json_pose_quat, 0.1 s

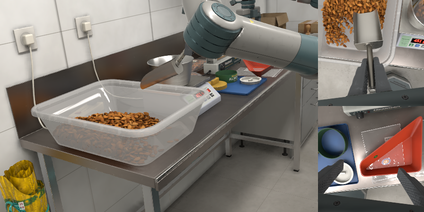R 762 -230 170, 0 0 -100, 0 -100 0, 128. L 439 459 289, 19 12 -97, 52 -85 0, 14. Base. Camera -396 1210 508, 76 -56 -33, -61 -78 -10
{"right": {"position": [0.762, -0.230, 0.170], "rotation": [0.001, 1.000, 0.000, -0.001], "gripper": 0.128}, "left": {"position": [0.439, 0.459, 0.289], "rotation": [0.030, -0.956, -0.269, -0.110], "gripper": 0.014}, "base": [0.000, 0.000, 0.000]}

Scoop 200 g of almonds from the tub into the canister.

{"right": {"position": [0.761, -0.230, 0.169], "rotation": [0.000, 1.000, 0.000, 0.000]}, "left": {"position": [0.441, 0.466, 0.235], "rotation": [0.029, -0.958, -0.270, -0.096], "gripper": 0.000}}
